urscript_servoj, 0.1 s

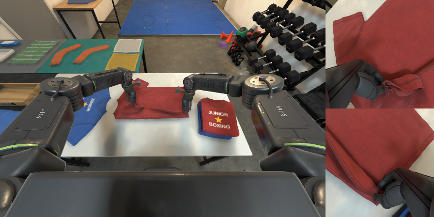R joints 79 24 -113 67 100 -71 40, 489 -141 31, -76 -1 -65, 65 1 -76, 1, tips 13 35 102, 18 49 105, 3 49 104, -11 46 103, -23 47 91. L joints 77 26 -106 55 95 -70 30, 554 196 36, -67 -1 -75, -75 0 67, 0, tips 13 -35 103, 18 -47 105, 4 -48 104, -11 -44 102, -23 -45 92. Torso joints 766. Base. Head 0 57. Camera 126 0 623, 55 0 -84, 0 -100 0
servoj([1.3827, 0.4250, -1.9641, 1.1710, 1.7517, -1.2315, 0.6962]) # right
rq_move(251) # right
set_thumb([0.013, 0.035, 0.102]) # right
set_index([0.018, 0.049, 0.105]) # right
set_middle([0.003, 0.049, 0.104]) # right
set_ring([-0.011, 0.046, 0.103]) # right
set_little([-0.023, 0.047, 0.091]) # right
servoj([1.3438, 0.4454, -1.8481, 0.9519, 1.6635, -1.2143, 0.5167]) # left
rq_move(255) # left
set_thumb([0.013, -0.035, 0.103]) # left
set_index([0.018, -0.047, 0.105]) # left
set_middle([0.004, -0.048, 0.104]) # left
set_ring([-0.011, -0.044, 0.102]) # left
set_little([-0.023, -0.045, 0.092]) # left
set_torso([0.766])
set_base([0.000, 0.000, 0.0000])
set_head([-0.0014, 0.9905])

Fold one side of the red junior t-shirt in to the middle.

servoj([1.3842, 0.4231, -1.9624, 1.1667, 1.7534, -1.2348, 0.6935]) # right
rq_move(255) # right
set_thumb([0.013, 0.040, 0.100]) # right
set_index([0.018, 0.045, 0.103]) # right
set_middle([0.004, 0.048, 0.104]) # right
set_ring([-0.011, 0.046, 0.102]) # right
set_little([-0.023, 0.048, 0.091]) # right
servoj([1.3421, 0.4381, -1.8458, 0.9357, 1.6659, -1.2165, 0.5075]) # left
set_thumb([0.014, -0.040, 0.101]) # left
set_index([0.018, -0.043, 0.103]) # left
set_middle([0.004, -0.047, 0.103]) # left
set_ring([-0.011, -0.045, 0.102]) # left
set_little([-0.023, -0.046, 0.092]) # left
